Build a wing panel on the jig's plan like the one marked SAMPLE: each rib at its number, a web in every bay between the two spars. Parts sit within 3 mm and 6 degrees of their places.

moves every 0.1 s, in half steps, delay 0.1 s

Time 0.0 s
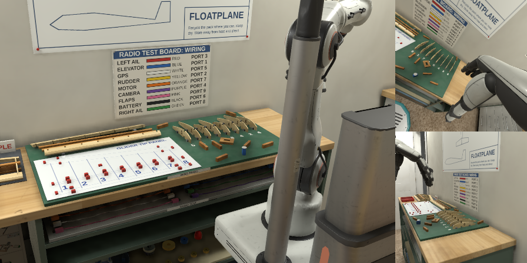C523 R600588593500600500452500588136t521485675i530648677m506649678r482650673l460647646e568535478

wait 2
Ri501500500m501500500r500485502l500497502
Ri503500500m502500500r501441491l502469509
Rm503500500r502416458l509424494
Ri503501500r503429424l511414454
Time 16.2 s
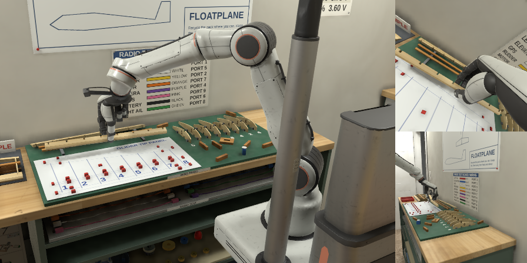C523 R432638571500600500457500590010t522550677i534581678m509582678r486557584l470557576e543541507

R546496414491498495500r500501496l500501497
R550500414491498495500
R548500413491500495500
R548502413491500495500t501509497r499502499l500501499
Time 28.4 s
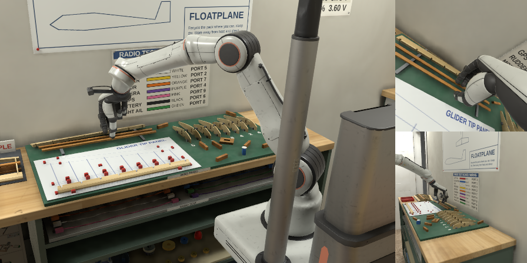C523 R426644597500600502453498588025t521544677i534589679m509590678r486557594l470555585e532550520

hold
R504504495501498503500t500502499i499497499m500498499
R503510491503498503500t500506499i499495499m500496499r500500498l500500498
R505512491t500501500i500498500m500499500r500500499l501500500
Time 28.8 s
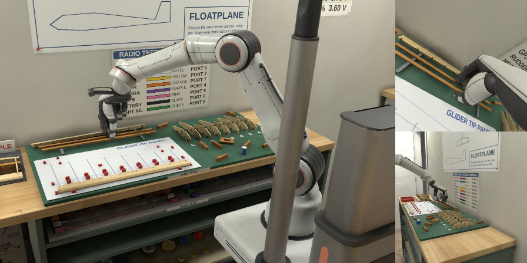C523 R426646596499600503452497588020t521546676i533587678m509588678r486557594l470555584e532549519

R504512495t500503499i500498499m500499499r500500499l500500499
R507506492t500499500i500501500m500499500r500500501l500500501
R509502486t500501500i500499500
R511496483t500504500i500498500m500497500r500501497l500501498
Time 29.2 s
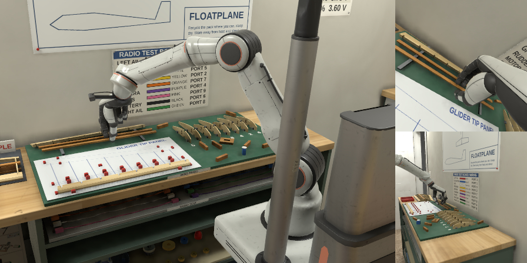C523 R427647595498600503452496588018t521547676i533586678m509587678r486557594l470555584e533549519

R510498484t500505499i500497499m500498499r500500496l501501496
R506502494t500499500i500501500m500500501r500500501l501500501
R501506503t500496501m500501501l500500502
R501508504
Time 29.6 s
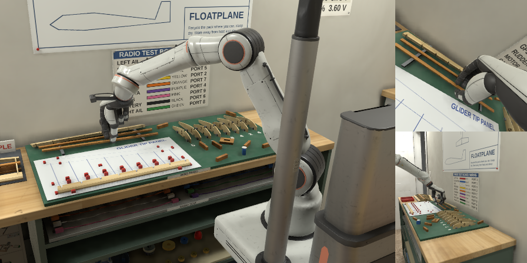C523 R427649593498600503452496588017t521548676i534586678m509586678r486557594l470556584e534548518

R501508503i500501501l500500501
R502504501
hold
hold
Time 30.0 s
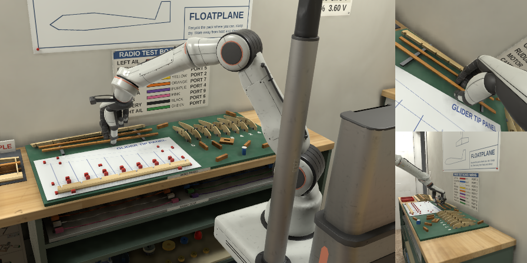C523 R427650594498600503452497588018t521546677i534586679m509586678r486557594l470556585e533549518

Rt500503500i500495500m500497500
Rt500505500i500493500m500494500
Rt500505500i500493499
Rt500505500i500493499m500494500
Rt499500500i500498500m500494500
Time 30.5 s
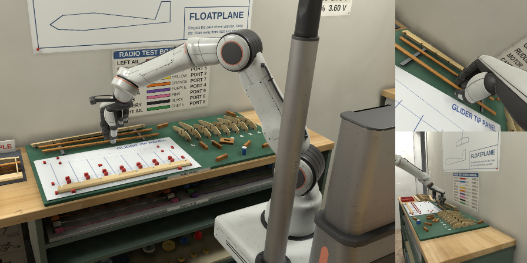C523 R427650594498600503452497588008t522550677i534580678m509580678r486557594l470556585e533549518

Ri500499500m500494500
Rt500504499i499497499m500499499
Rt501510497i499496498m500499498r500501497l501500498
R503496499t501512497i499496499m500498498r500500496l501500496
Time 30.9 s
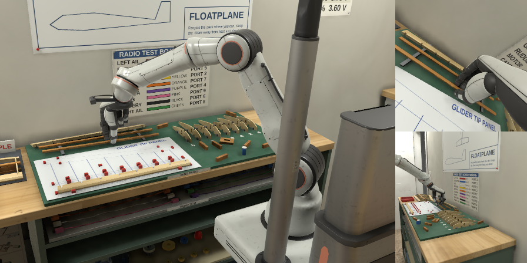C523 R427650594498600503452497588006t521551677i534578678m509578678r486557592l470556584e533549518

R503480497t501510497m500497498r500500496
R505462491i499495499m500496498r500500496l501501496
R518452468t501508498r500500496l501501496
R534454442r500500496
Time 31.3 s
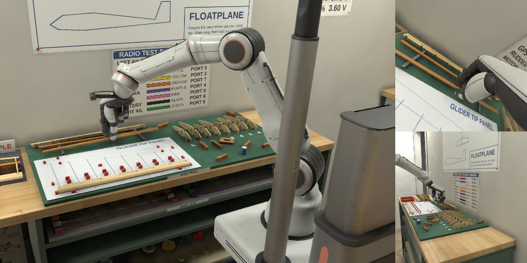C523 R430642589498600503452496588006t521551677i534578679m509579678r486557587l470557578e536546516

R545468421500502500500i499495498r499501496l500501497
R548484413r499501496l500501497
R551494410
R552498408r500501496l500501497
